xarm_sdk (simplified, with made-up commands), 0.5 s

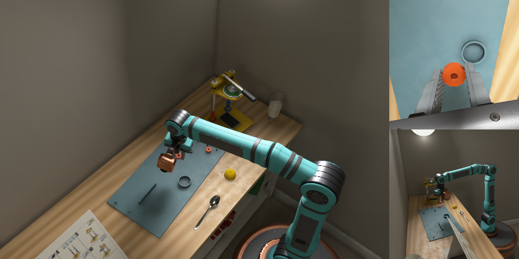R 573 303 171, 3 3 -100, -74 -67 -4, 29. Base. Camera -181 640 1347, 56 -31 -77, -49 -87 0
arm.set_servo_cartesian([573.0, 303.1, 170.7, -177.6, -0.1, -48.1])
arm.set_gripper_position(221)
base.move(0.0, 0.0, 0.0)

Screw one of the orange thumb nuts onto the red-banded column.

arm.set_servo_cartesian([668.9, 173.8, 241.6, -177.7, -0.6, -48.2])
arm.set_gripper_position(114)
base.move(-0.1, -0.2, 0.0)
